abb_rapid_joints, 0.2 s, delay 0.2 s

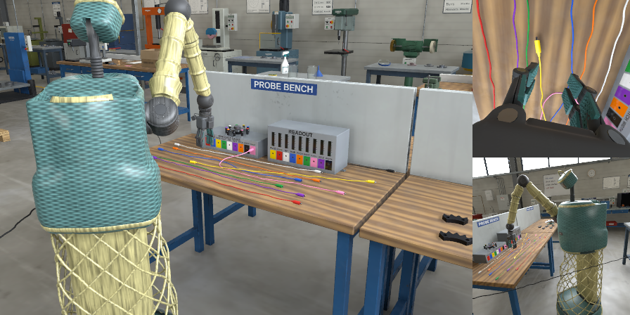R joints 143 7 -19 122 28 -21 -83, 595 -401 116, 6 5 -100, 60 -80 0, 56. Torso joints 701. Base. Camera -1618 -339 774, 94 -10 -32, -11 -99 -2
MoveAbsJ [143.3,7.4,-19.4,122.4,27.7,-20.5,-82.6], vmax, fine, tool0;
g_MoveTo 55.8;
Set_torso [701.1];
Set_base [0.0,0.0,0.0];

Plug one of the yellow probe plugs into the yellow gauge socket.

MoveAbsJ [141.4,8.4,-13.7,123.4,22.1,-17.2,-90.3], vmax, fine, tool0;
Set_base [0.1,0.0,0.0];
